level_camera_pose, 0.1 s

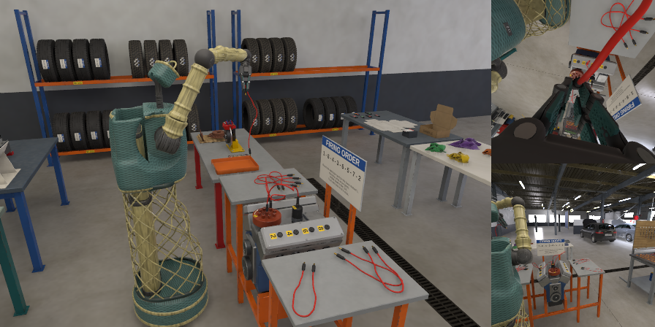R -3 414 2432, 1 86 -50, 99 6 13, 15. Base. Camera 1128, 0 37 93, 100 1 0
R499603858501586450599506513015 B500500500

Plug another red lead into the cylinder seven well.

R499603858501586450599506513000
